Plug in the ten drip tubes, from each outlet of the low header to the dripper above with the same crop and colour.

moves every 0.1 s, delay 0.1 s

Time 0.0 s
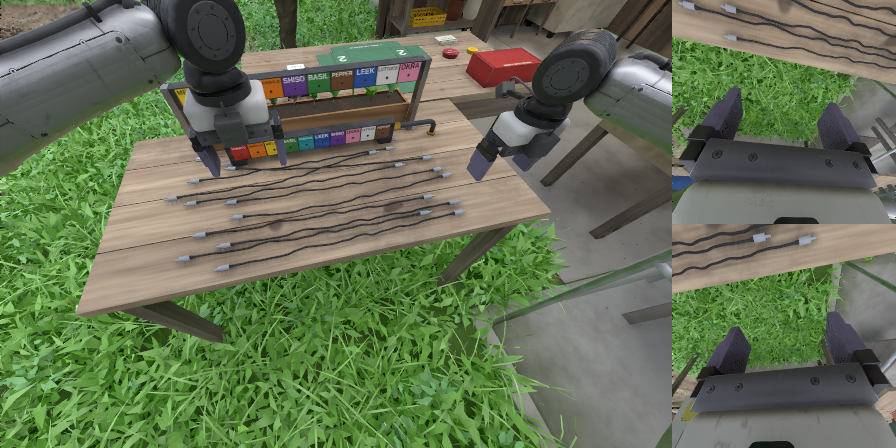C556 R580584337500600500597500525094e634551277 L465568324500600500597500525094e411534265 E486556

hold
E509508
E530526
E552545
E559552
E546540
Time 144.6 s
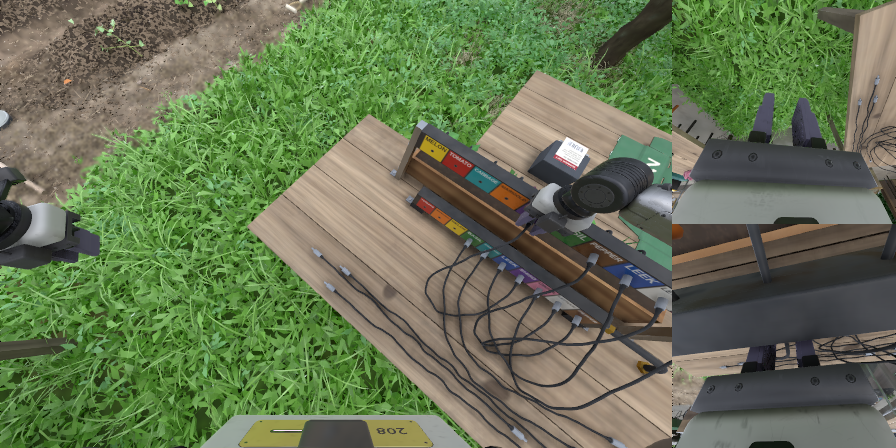C569 R614633300500600500575500434025e650567228 L388604277500600500594500534025e348566206 E500569

R478473481500498500500
R466474475499495500500
R454483477499489500500
R447493482500484500500
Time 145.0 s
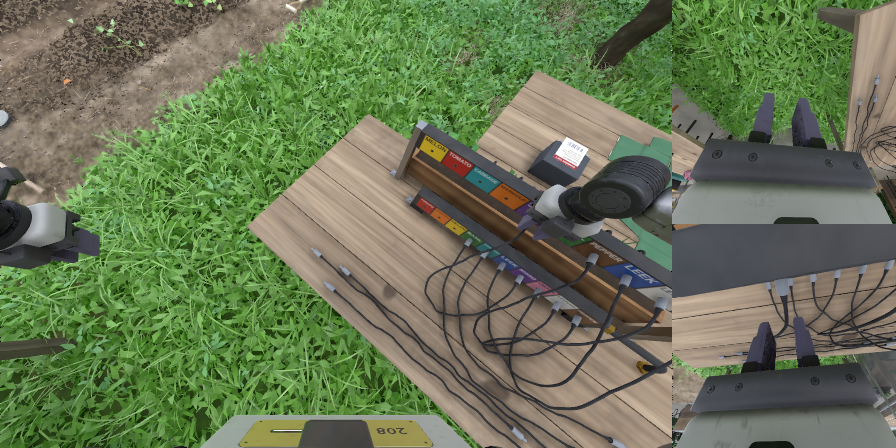C569 R604622292500600500578500438025e650565226 L388604277500600500594500534025e348566206 E500569

R443499486500481500500e491495531 Le500501500
R442500487500480500500e488495538
R442500488500480500500e483494544
R442502487499480500500
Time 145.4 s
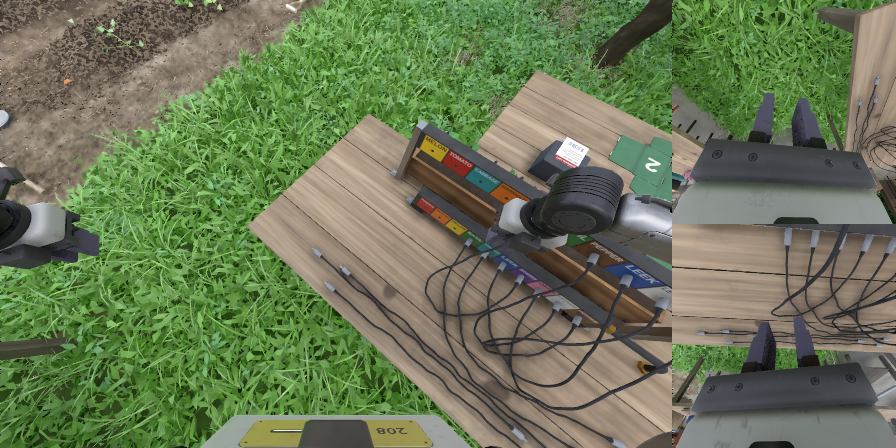C569 R581621286500600501592500461025e645563241 L388604277500600500594500534025e348566206 E500569

R442504488499480501500
R442507490500480501500
R442510492500480501500e461503555
R443514493500480500500e456502555
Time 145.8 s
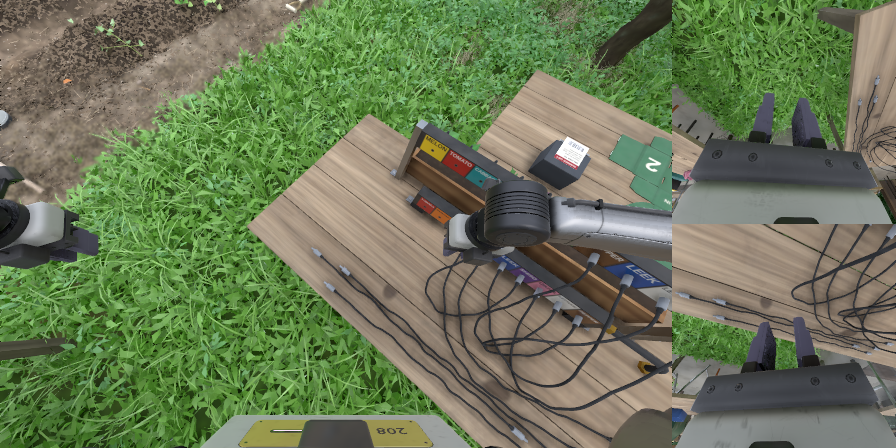C569 R557623281500600501599500488025e632563263 L388604277500600500594500534025e348566206 E500569

R445518495500480500500
R445521497500480500500
R447524498499480501500
R449527498500480501500
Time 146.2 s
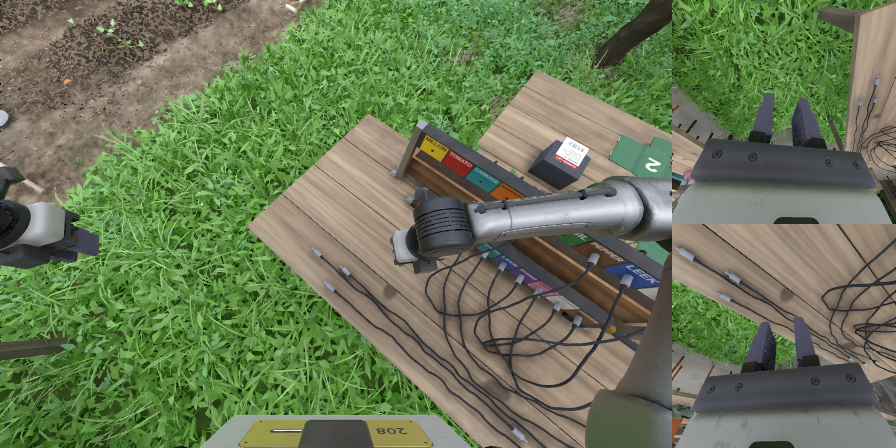C569 R534631279501600500599499517025e611568283 L388604277500600500594500534025e348566206 E500569

R455531499500480500500
R460535500500480500500e454522520
R468540500500480501500e462523513
R476545500500480501500e469524508
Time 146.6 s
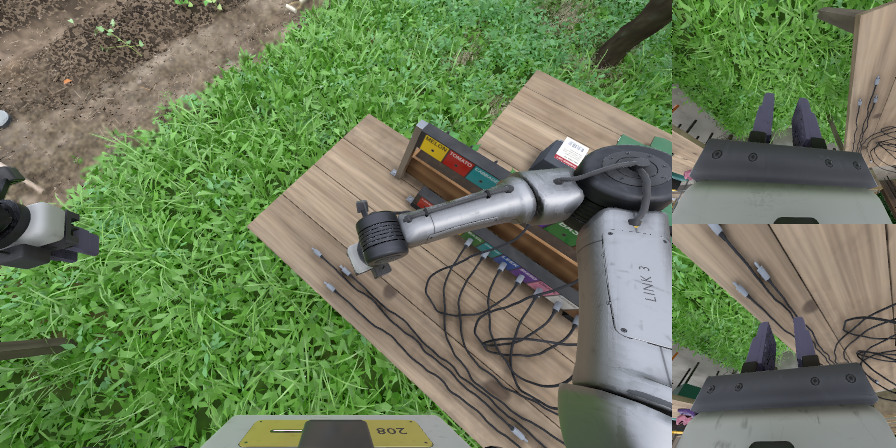C569 R516645279500600500590500544025e592578292 L388604277500600500594500534025e348566206 E500569

R485550500500480500500
R492552500500480500500
R497546500501484500500
R500535500501488500500
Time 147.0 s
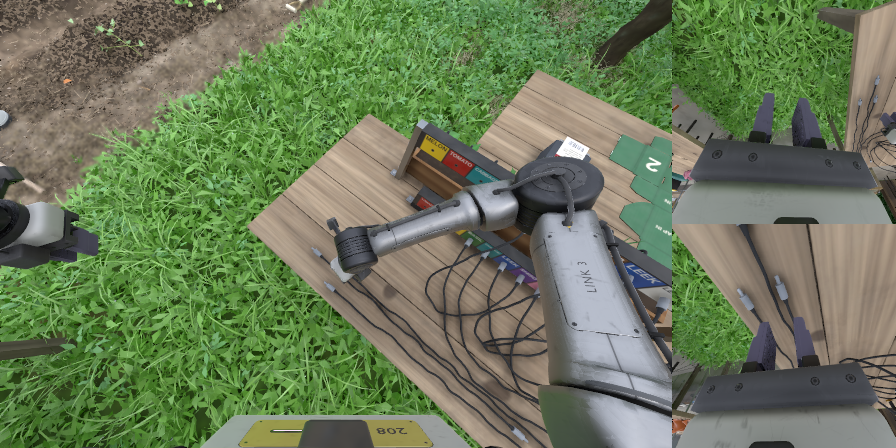C569 R510665279500600500573500568025e584589292 L388604277500600500594500534025e348566206 E500569

R500518500
R500506500500498501500
R500500500
R501500500500500500500
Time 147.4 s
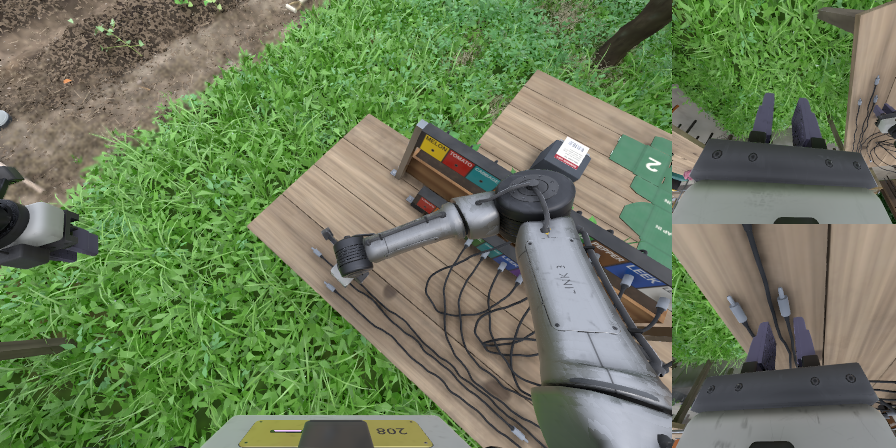C569 R510672279500600500568500573025e583592292 L388604277500600500594500534025e348566206 E500569

hold
hold
R500499501
hold
hold
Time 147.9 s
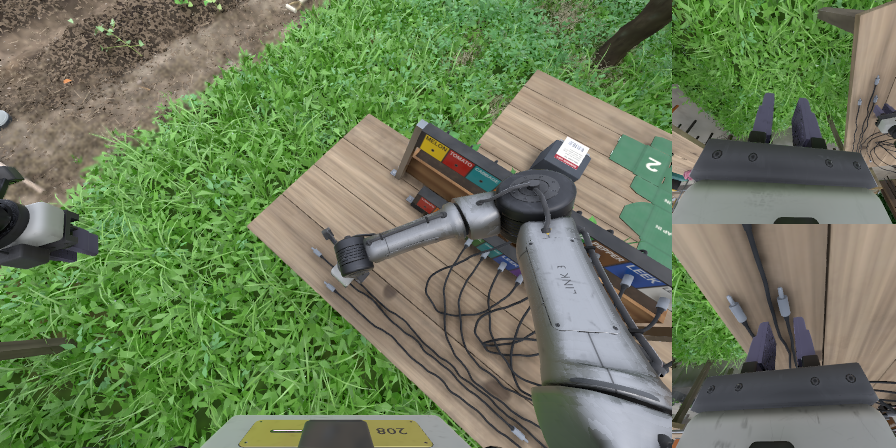C569 R510672279500600500568500573025e583591292 L388604277500600500594500534025e348566206 E500569

hold
R501511500500499500500
R501522500
R501528499500499500500e495514497
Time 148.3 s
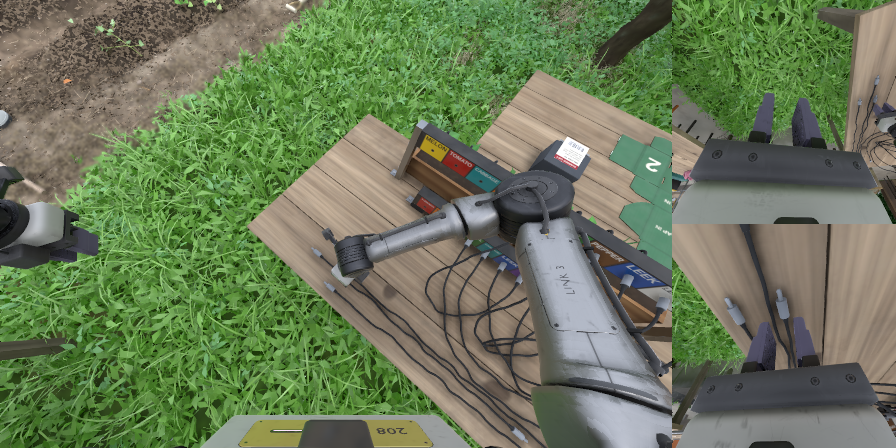C569 R510676279500600500567500574025e582594291 L388604277500600500594500534025e348566206 E500569

R500526500500499500500
R500516501
R500506500
hold
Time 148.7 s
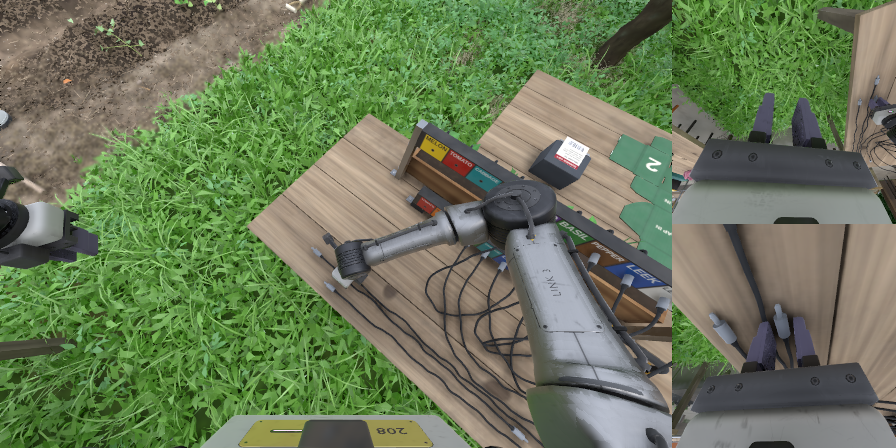C569 R510683279500600500567500575025e581597290 L388604277500600500594500534025e348566206 E500569

R500502499500500500475
hold
hold
hold
R501502500
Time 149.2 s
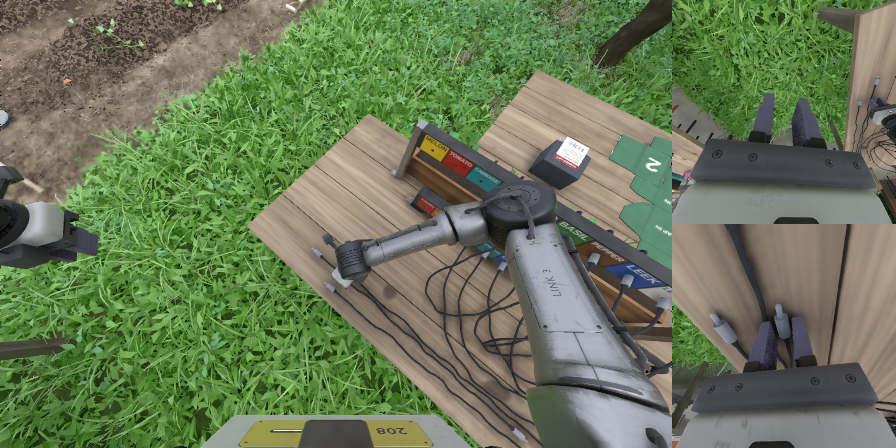C569 R510683279499600500566501575013e581597290 L388604277500600500594500534025e348566206 E500569

hold
hold
hold
hold
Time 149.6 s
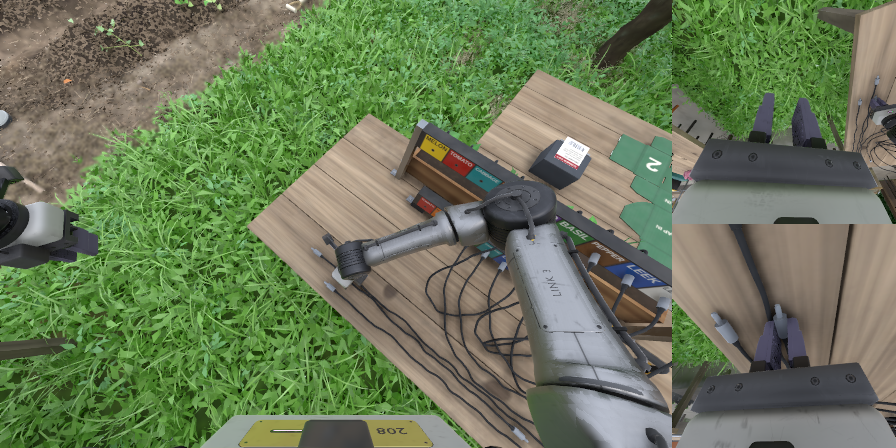C569 R510683279499600500566501575012e581597290 L388604277500600500594500534025e348566206 E500569

R503489502501501499500
R506478503501503499500
R514474507500509500500
R522479511499516500500
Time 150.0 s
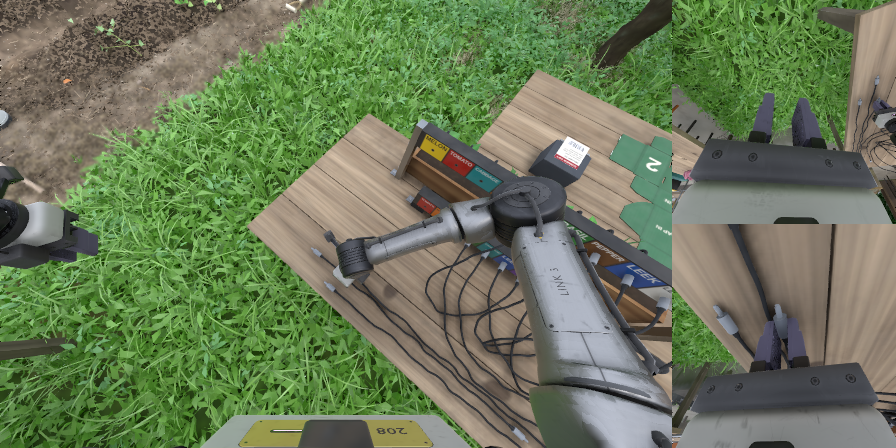C569 R512676280500600501571500571012e585593291 L388603277500600500594500534025e348566206 E500569

R527484513499520500500
R528487513500520500500e530489491
R528489513500520500500e530489490
R528490513500520500500e529490489
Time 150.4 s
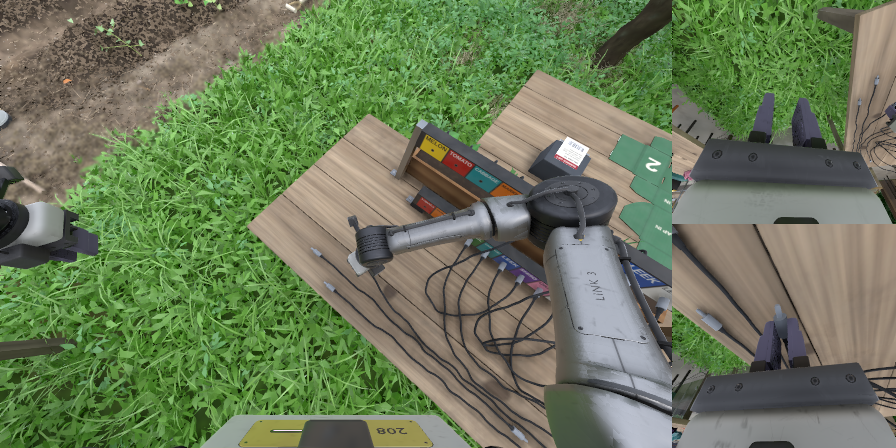C569 R524670286500600500588500548012e598589287 L388604277500600500594500534025e348566206 E500569

R528491512500521500500e528492488
R529491511500521500500
R529492510500520500500
R530493508500520500500
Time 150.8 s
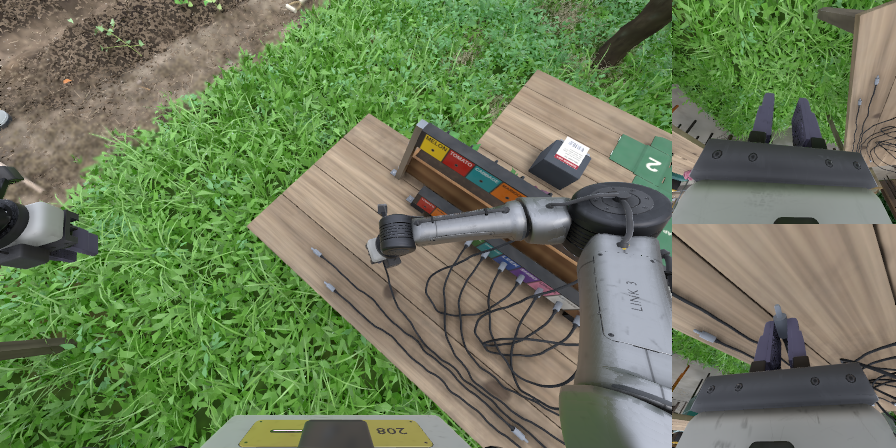C569 R536666290500600500598500520012e609586281 L388604277500600500594500534025e348566206 E500569

R530495506500520500500
R531498504500520499500
R532500503500520499500e524496481
R533501502500520500500e523495480
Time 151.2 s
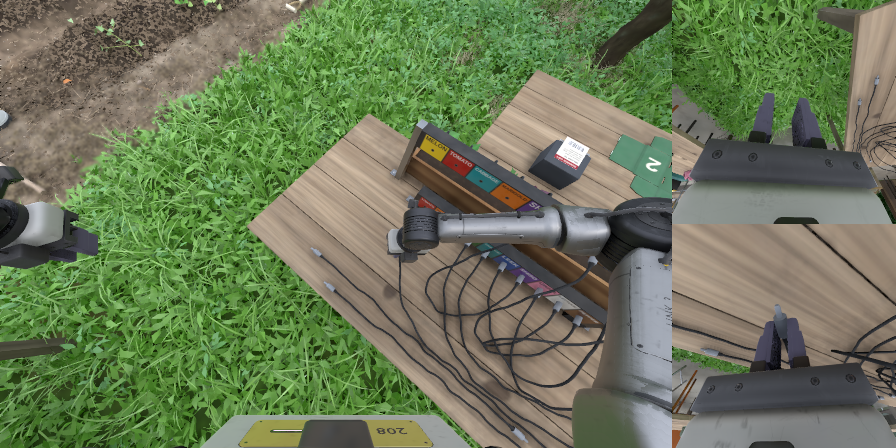C569 R548665292500600500600500491012e620584274 L388604277500600500594500534025e348566206 E500569

R533502502500520500500
R532503502500520500500
R531504504500520500500
R532505505500520500500
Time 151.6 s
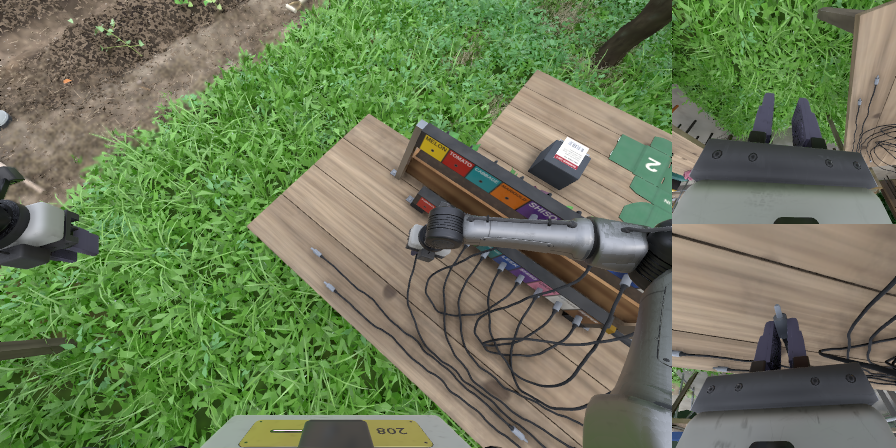C569 R562666294500600500593500463012e629583265 L388604277500600500594500534025e348566206 E500569

R532507505500520500500
R532508506500520500500
R532509512500517500500e510498487
R532510517500513500500e506498492
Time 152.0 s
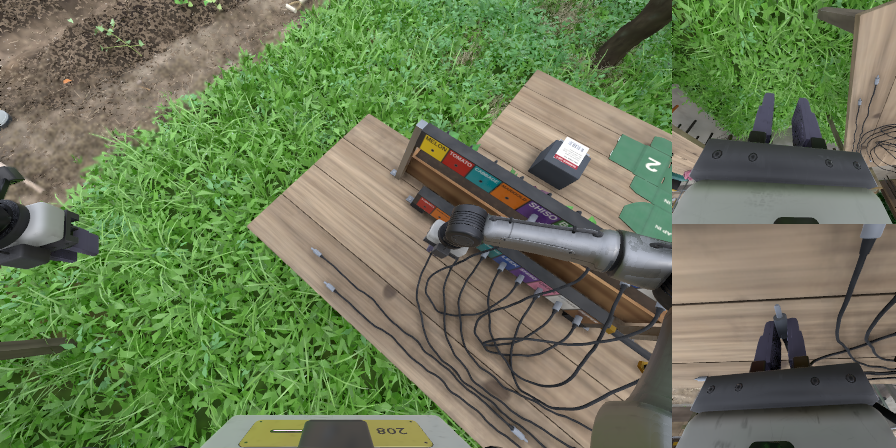C569 R575669297500600500579500439012e635583257 L388604277500600500594500534025e348566206 E500569

R527510520500507500500e502500497
R520508518e500500500
R510504511
R503501504
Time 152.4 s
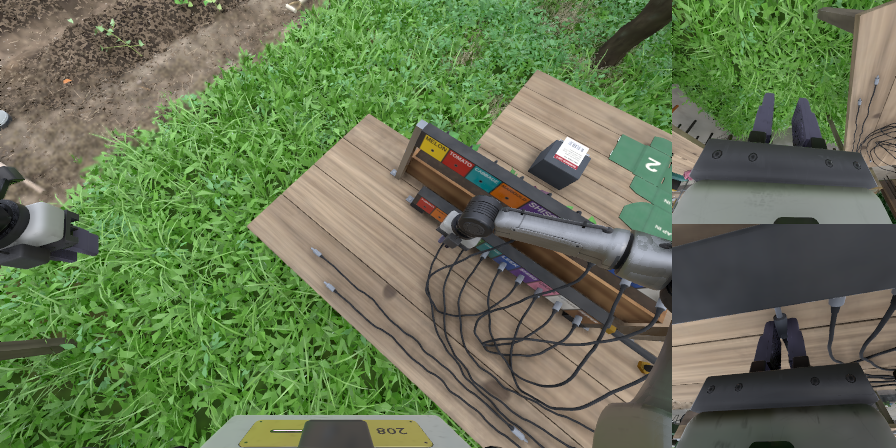C569 R584673303500600500576500434012e635583257 L388604277500600500594500534025e348566206 E500569

hold
hold
R500500500500501500500
R500500501
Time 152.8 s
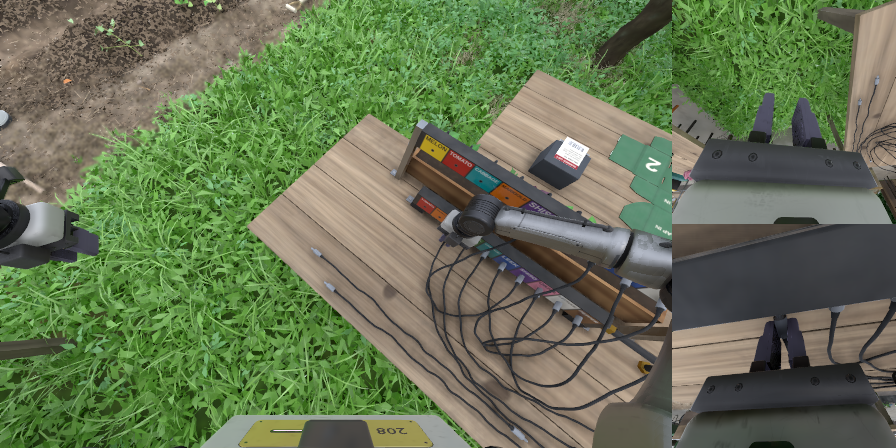C569 R584673304500600500575500434012e635583257 L388604277500600500594500534025e348566206 E500569

R503500503
R505499506
R508499509
R510499512
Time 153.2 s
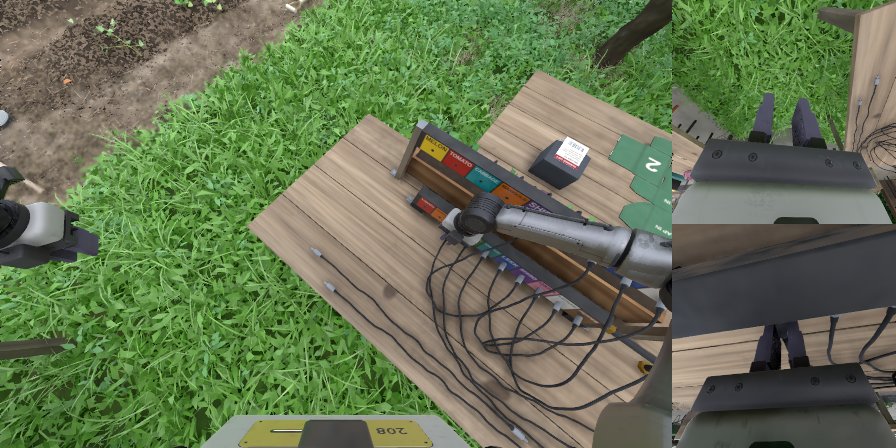C569 R586673306500600500575500434012e635583257 L388604277500600500594500534025e348566206 E500569

R512499513501500499500
R514496516
R514495516
R515495518
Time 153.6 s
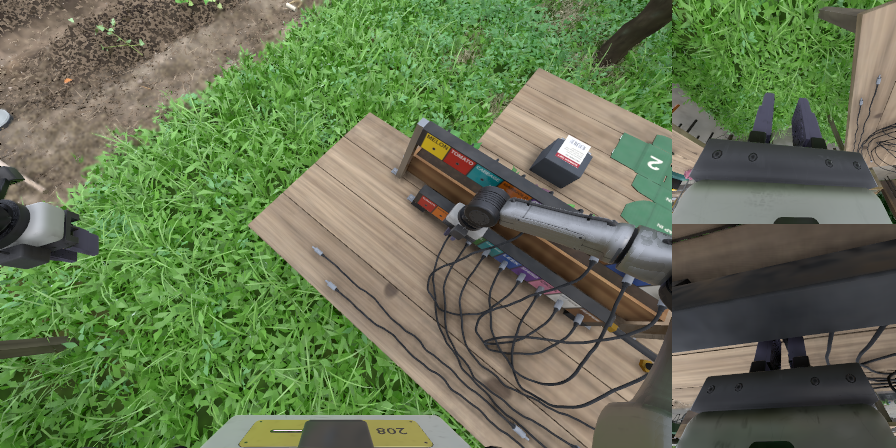C569 R588672308499600498575500434012e635583258 L387604277500600500594500534025e348566207 E500569

R515495518
R504497506501500500500
R502497503
hold
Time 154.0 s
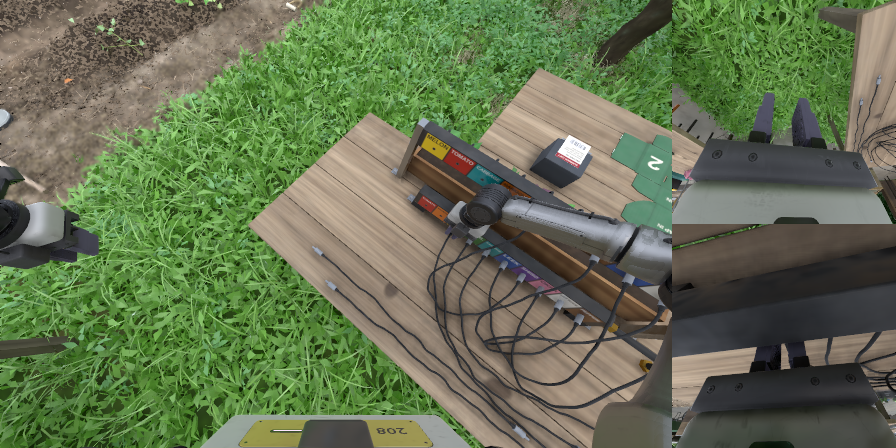C569 R588673308498600497575500434012e635583257 L388604277500600500594500534025e348566206 E500569

hold
hold
R502497503
R501497502
hold
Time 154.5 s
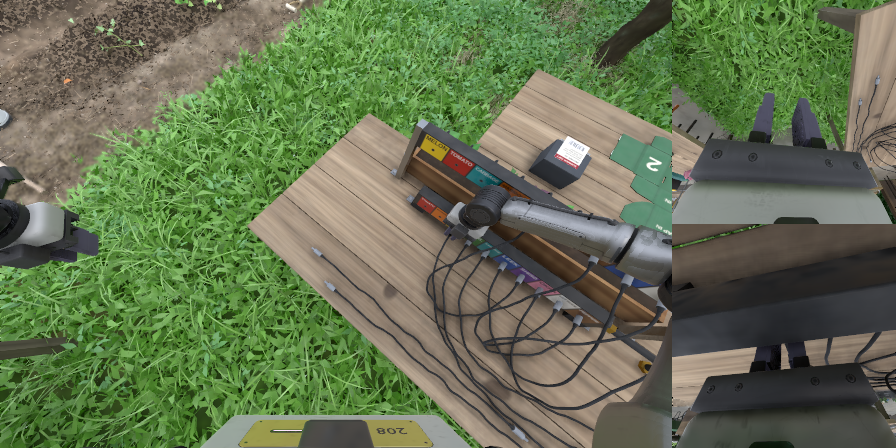C569 R588673308498600497575500434012e635583257 L388604277500600500594500534025e348566206 E500569

hold
hold
R501497502500500499513
hold
hold
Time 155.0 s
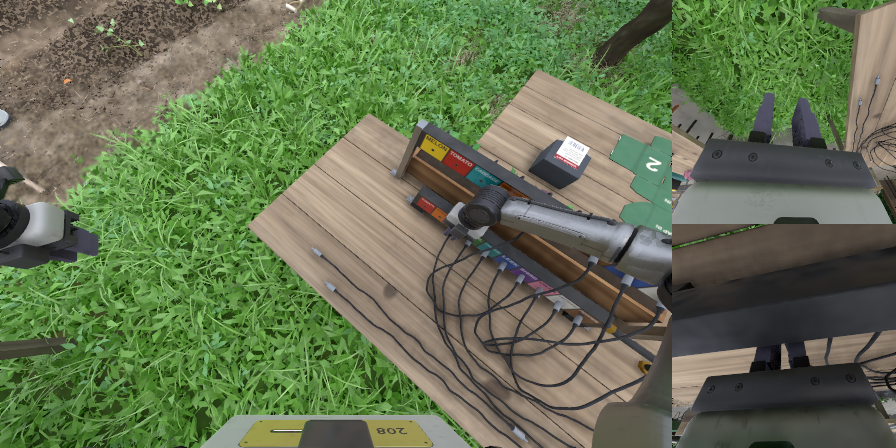C569 R588673308498600497575499434012e635583258 L388604277500600500594500534025e348566206 E500569

hold
hold
hold
hold
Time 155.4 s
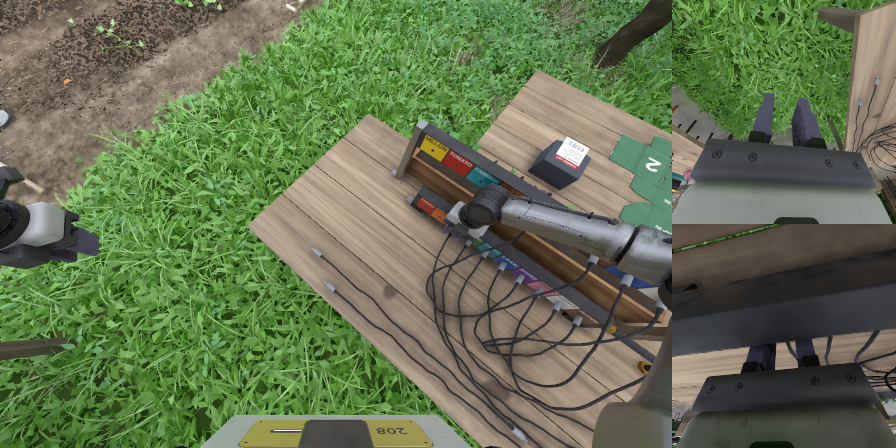C569 R588672309499600498575499434025e635583257 L388604277500600500594500534025e348566206 E500569

hold
hold
hold
R500501499
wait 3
R496490495
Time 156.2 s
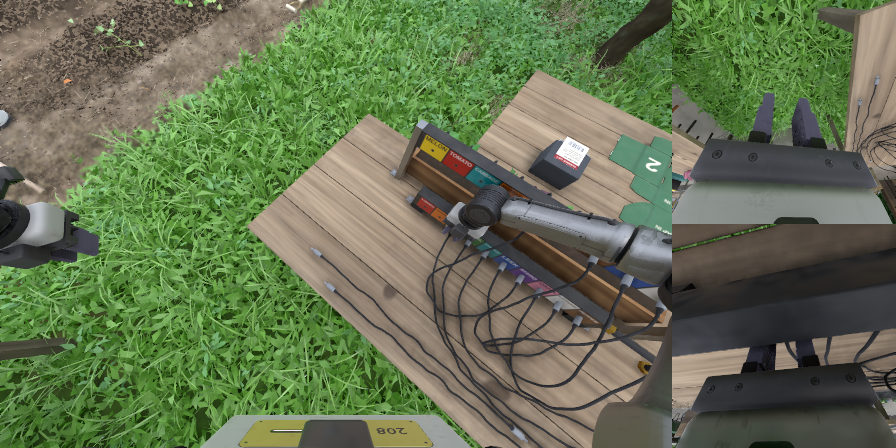C569 R588672308499600498575499434025e635583257 L388604277500600500594500534025e348566206 E500569

R490480490501500500500
R479474483502498499500
R469474482502496498500
R461472493501491499500e491492515
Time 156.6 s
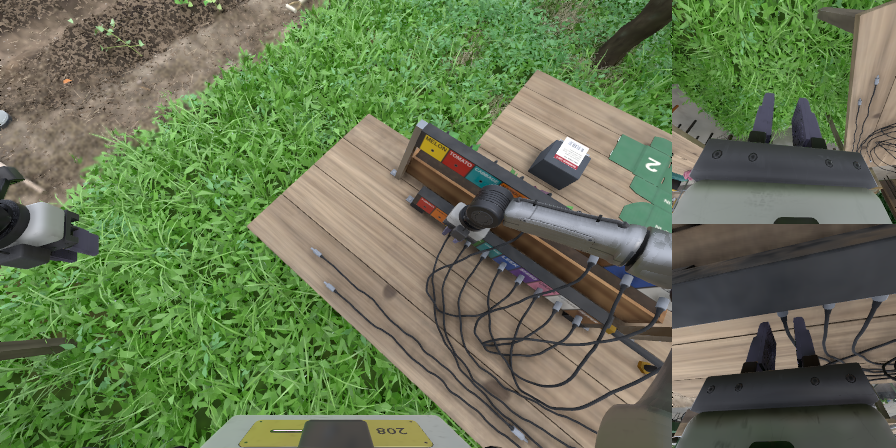C569 R582664303500600499577500436025e636580256 L388604277500600500594500534025e348566206 E500569

R458471510501485500500e482490527
R457471521500482500500e476490533
R457472522500481500500e474489533
R456475517500481500500
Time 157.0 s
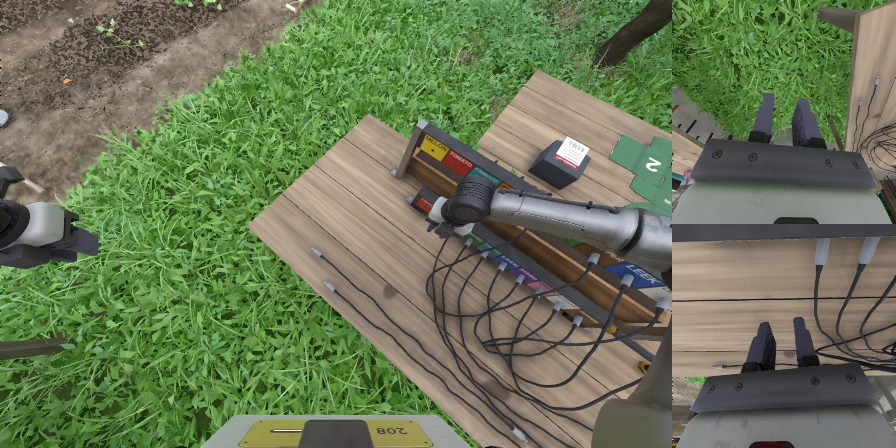C569 R565652307501600500588500453025e628576268 L388604277500600500594500534025e348566206 E500569

R455479512500480500500
R454484506499480500500
R452488501500481500500
R450492494500481500500
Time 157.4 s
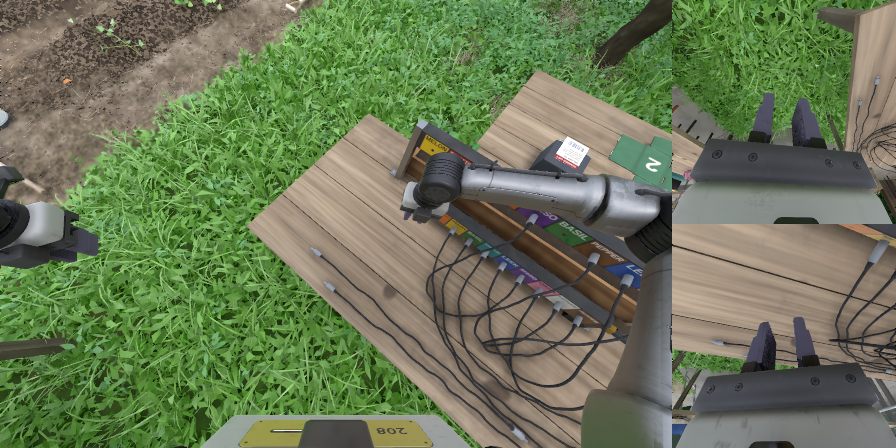C569 R547644312501600500598499479025e615574279 L388604277500600500594500534025e348566206 E500569

R449495489500481500500e462498525
R448498485500481500500
R447499483500481500500
R447501481499481500500
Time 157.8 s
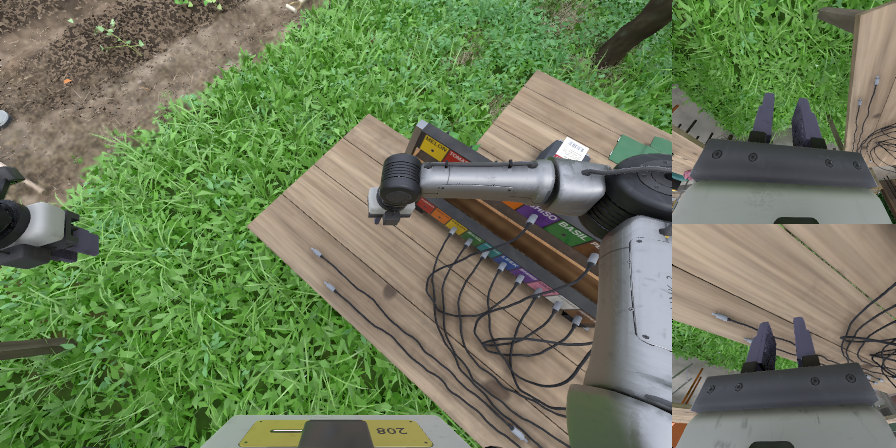C569 R525643307501600501600499507025e599575289 L388604277500600500594500534025e348566206 E500569

R448501481499481500500
R451504483500481500500e455503515
R454507484500481500500e456505512
R459513486500481500500e459507509
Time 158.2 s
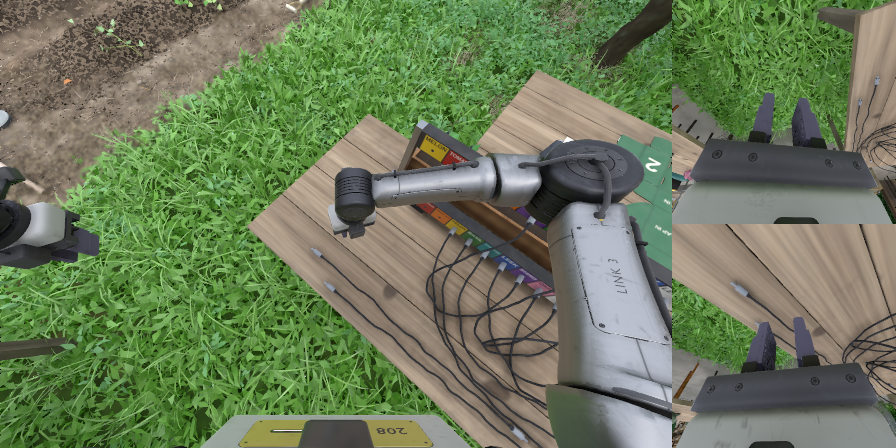C569 R504644300501600501594499534025e580577296 L388604277500600500594500534025e348566206 E500569

R465519488500481501500
R473527491500481501500
R481535493500481500500
R488543495500481500500
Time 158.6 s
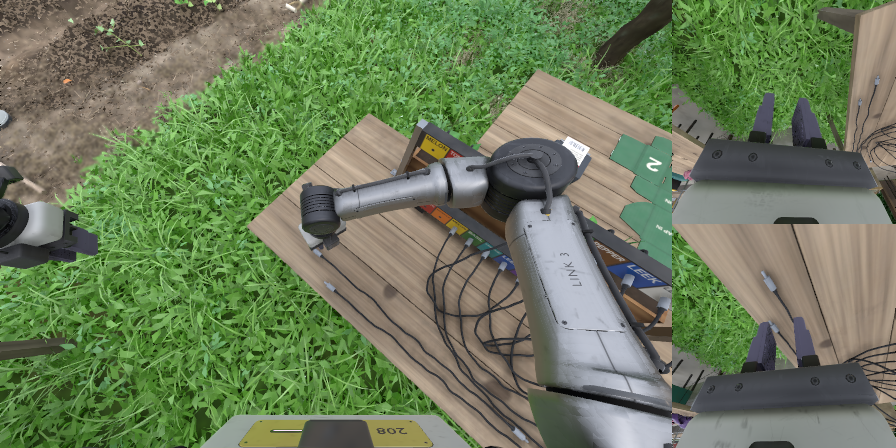C569 R491652295501600500582499558025e567583297 L388603277500600500594500534025e348566206 E500569

R494547497500481500500
R498542499500485500500e490520495
R500532500500489500500
R500516501500494500500
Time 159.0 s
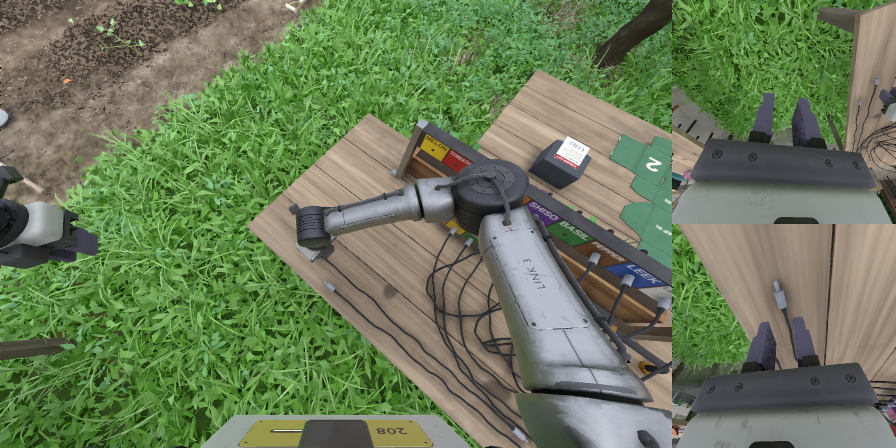C569 R488670294501600500565499576025e562592295 L388604277500600500594500534025e348566206 E500569

hold
R501500501
hold
R500502500
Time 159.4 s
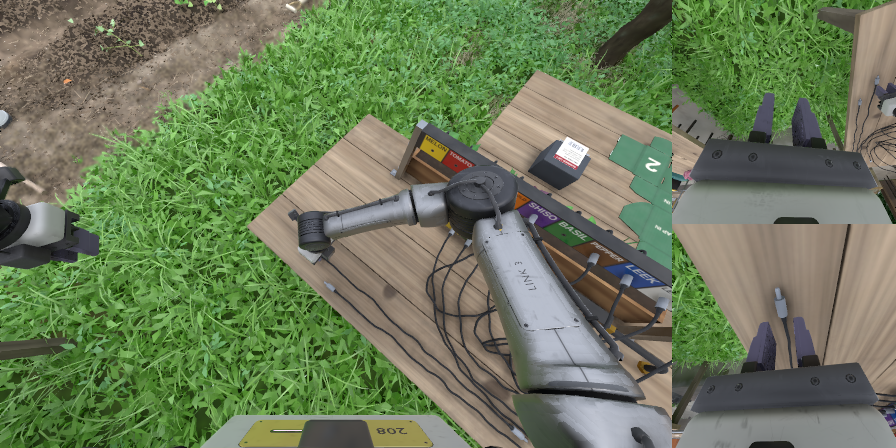C569 R488673294501600500563499578025e562593294 L388604277500600500594500534025e348566206 E500569

R500510499
R500520499
R500526499
R500525499500500501500
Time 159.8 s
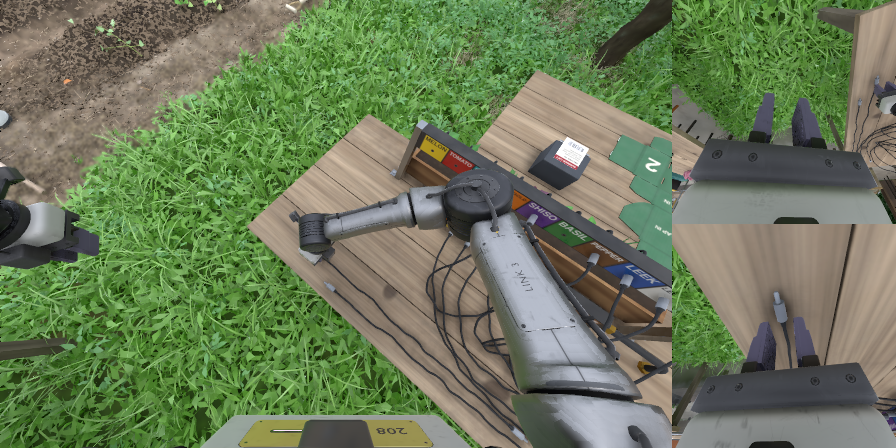C569 R489679294501600500563499578025e561597293 L388604277500600500594500534025e348566206 E500569

R500516500
R500506500
hold
R500500500500500500475
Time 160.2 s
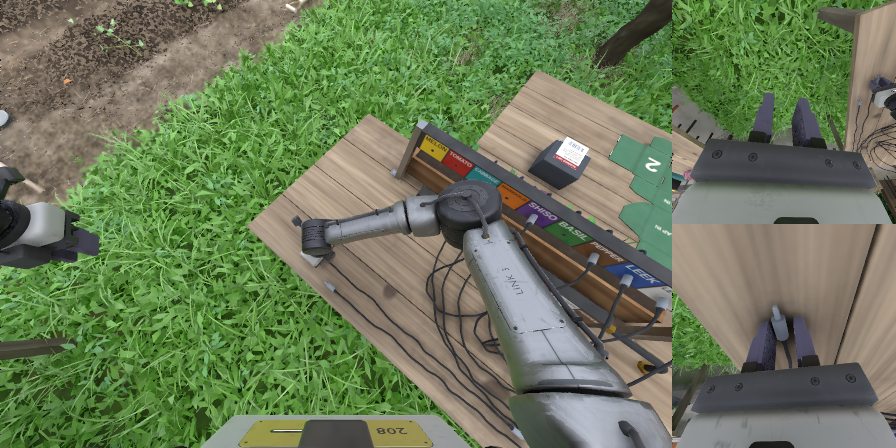C569 R488684294500600500563500578025e561600292 L388604277500600500594500534025e348566206 E500569

hold
hold
hold
hold
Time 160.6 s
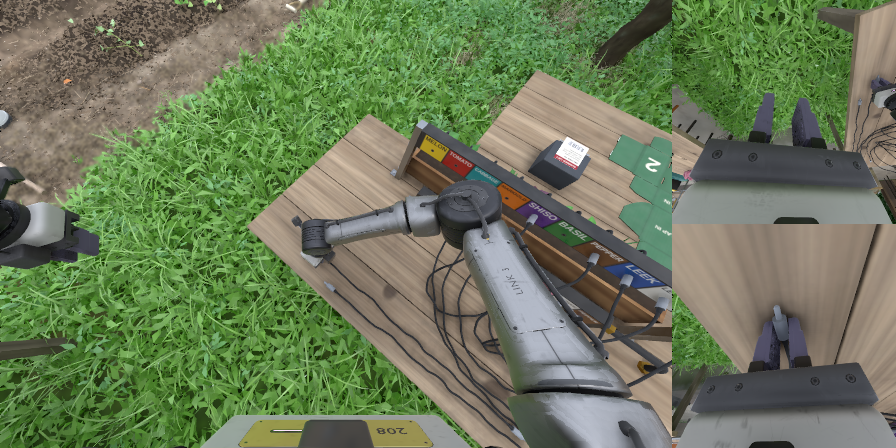C569 R489684294500600500563500578012e561600292 L388604277500600500594500534025e348566206 E500569

hold
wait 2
R501488500500501500500
R505478500500503500500e508484506
R516478502500509500500
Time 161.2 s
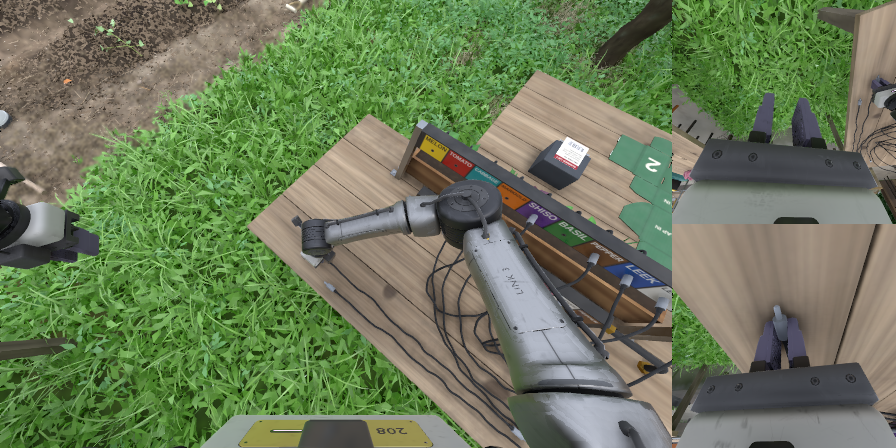C569 R489681294500600500563500577012e562597293 L388604277500600500594500534025e348566206 E500569

R528487503500516500500
R535495503500519500500
R536499504500520500500
R535500505500520500500
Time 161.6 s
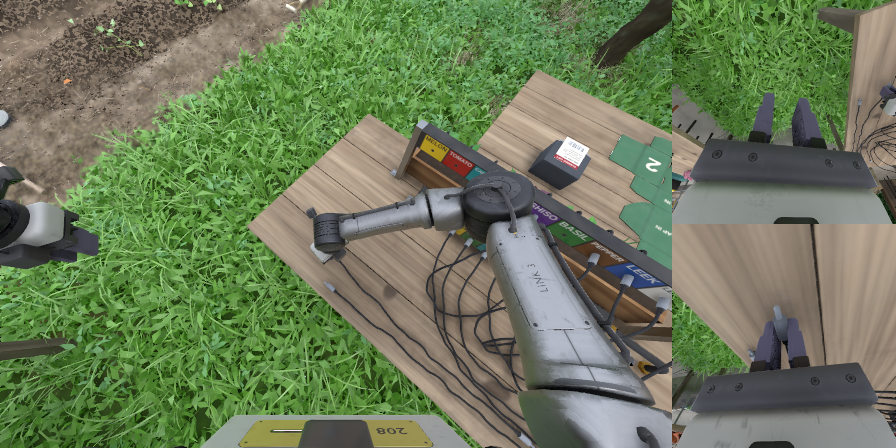C569 R500676295500600500579500562012e576595292 L388604277500600500594500534025e348566206 E500569

R535500505500520500500e533497493
R535500505500520500500
R535500506500520500500
R534500507500520500500
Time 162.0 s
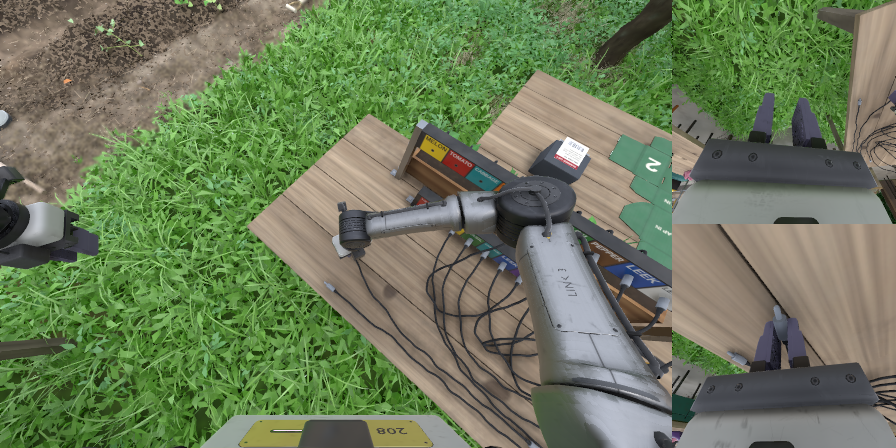C569 R515676297500600501593500536012e589594289 L388604277500600500594500534025e348566206 E500569

R534500508500520500500
R534500508500520500500
R535500507500520500500e527495488
R535500508500519500500
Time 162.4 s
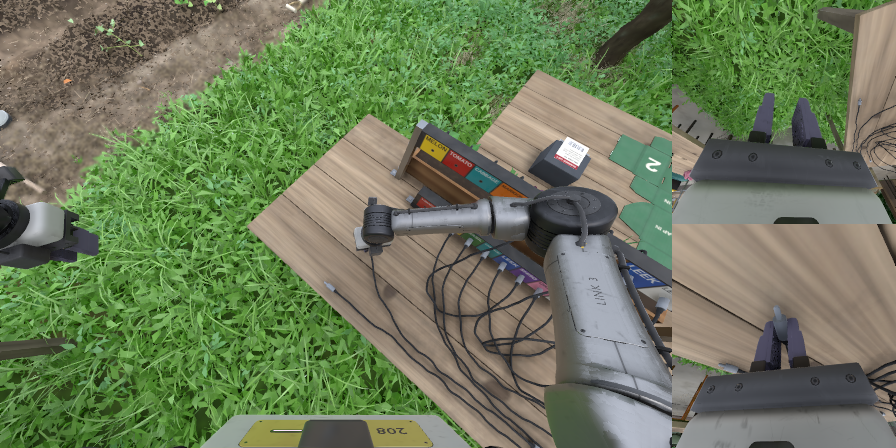C569 R529676300500600501600500508012e602593283 L388604277500600500594500534025e348566206 E500569

R534499509500519500500
R534500508500520500500
R534499508500520500500
R534499508500520500500
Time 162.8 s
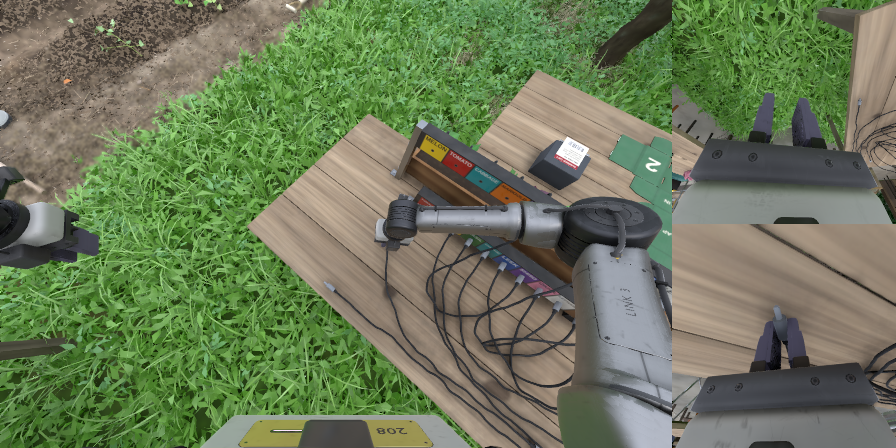C569 R543676303500600501598500480012e612592277 L388604277500600500594500534025e348566206 E500569

R534498509500520500500
R534497509500520500500e520493486
R534496509500520500500e519491486
R535496509500519500500e518492486
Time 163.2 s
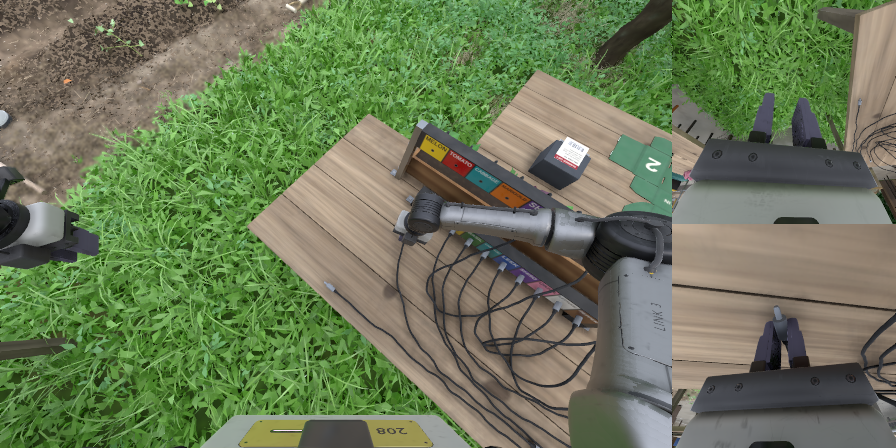C569 R557675307500600500588500453012e621589271 L388604277500600500594500534025e348566206 E500569

R535496510500518500500
R532497511500513500500
R526498511500507499500
R515500507
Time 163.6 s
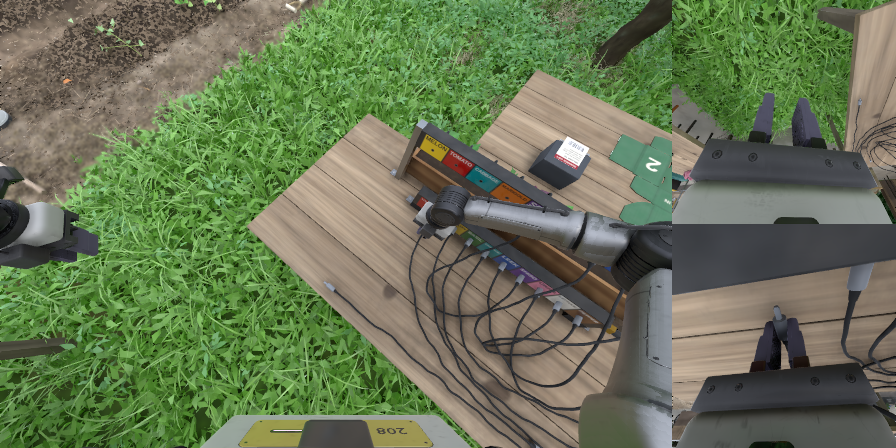C569 R571673311500600500576500435012e627587266 L388604277500600500594500534025e348566206 E500569

hold
R501500500
hold
hold
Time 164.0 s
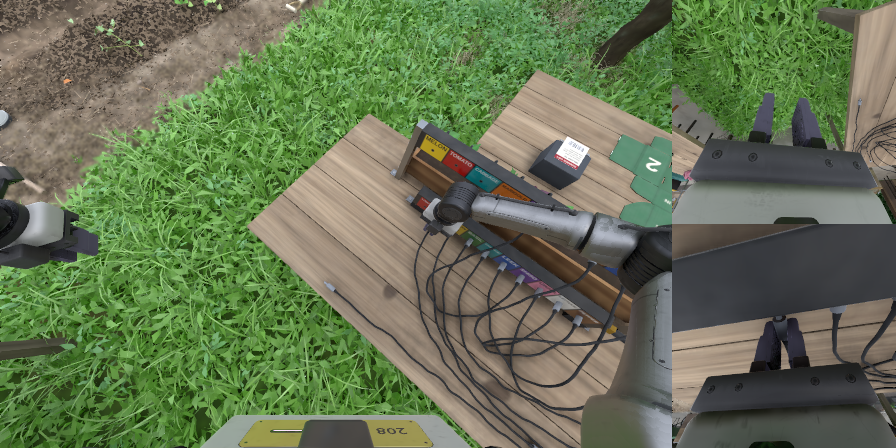C569 R573673312501600500575499434012e627587266 L388604277500600500594500534025e348566206 E500569

R502501503500500501500
R505501506
R508501509
R510500511
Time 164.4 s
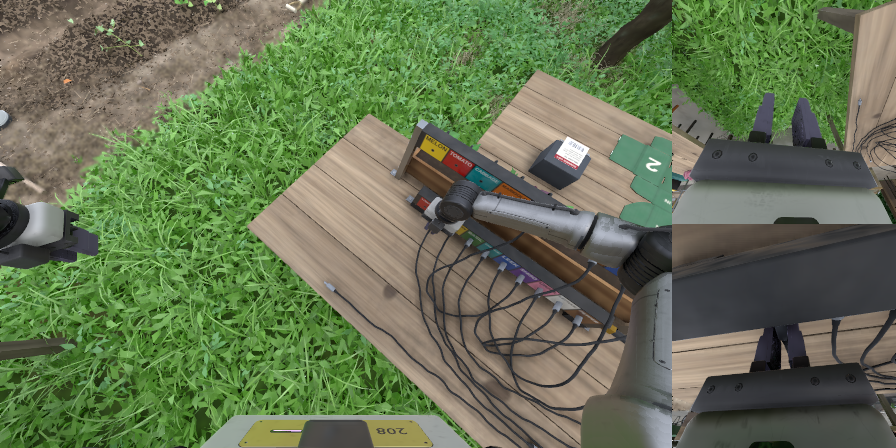C569 R575674315500600500575500434012e627587266 L388604277500600500594500534025e348566206 E500569

R511498513
R514496516502501499500
R515495517
R516495517
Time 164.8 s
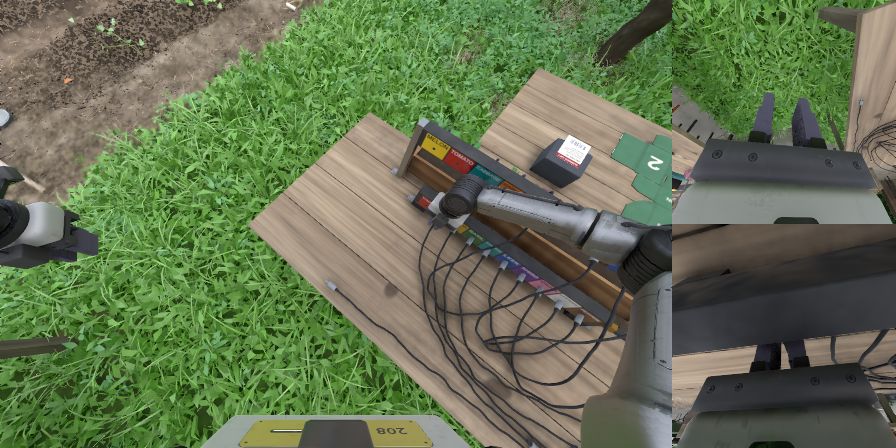C569 R577674317499600499575500434012e627587266 L387603277500600500594500534025e348566207 E500569

R516494518503500497500
R515495517
R509497510503501498500
R501499501
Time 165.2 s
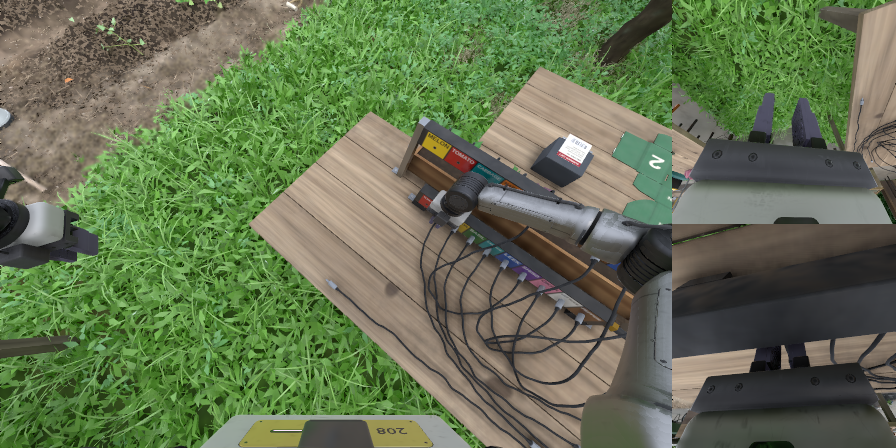C569 R578674317499600499575500434012e627587266 L388603277500600500594500534025e348566207 E500569

R500499499
R500499499501500499500
R500499499
hold
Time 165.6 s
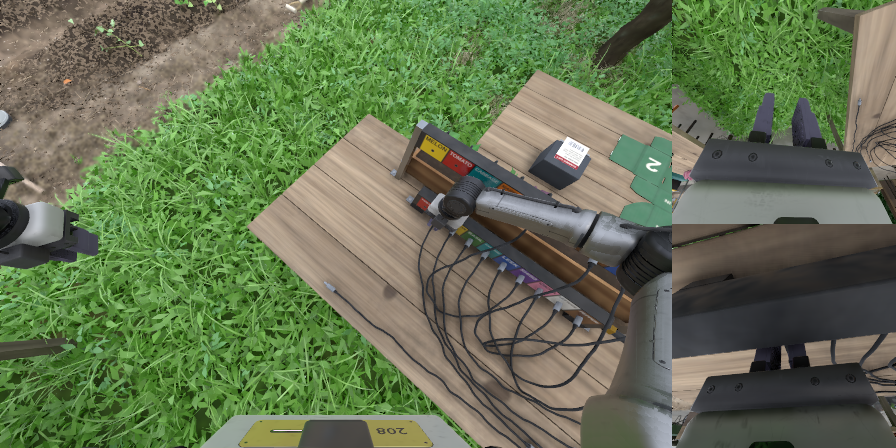C569 R577674317500600500575500434012e627588265 L388604277500600500594500534025e348566206 E500569

R500499499500500500513
hold
hold
hold
hold
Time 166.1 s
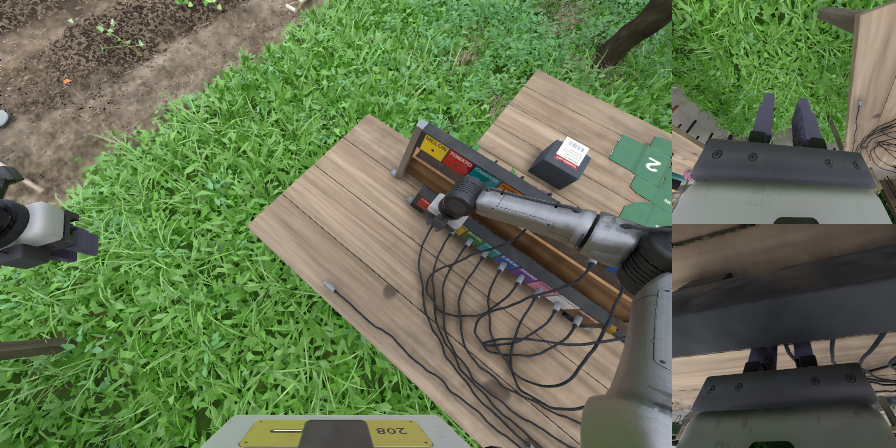C569 R577674316500600500575500434025e627588265 L388604277500600500594500534025e348566206 E500569

hold
hold
R500503500501500499500e498498503
R500505501
R500506501502500498500
